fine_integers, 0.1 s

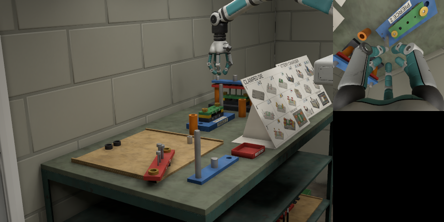R 742 -212 239, -1 0 -100, 100 0 -1, 34, tips 0 -25 147, 24 -8 146, 15 20 146, -15 21 146, -24 -8 146. Base. Camera -250 1588 544, 58 -78 -23, -81 -59 -4
74183,-21152,23916,-22212,-22112,37,3432,0,-2492,14693,2358,-782,14648,1473,2029,14606,-1478,2077,14622,-2367,-783,14608,0,0,0

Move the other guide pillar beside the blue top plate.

74653,-22227,21508,-22263,-22157,47,3412,0,-2490,14697,2383,-779,14628,1494,2075,14641,-1545,2137,14648,-2410,-793,14601,-7,-1,0
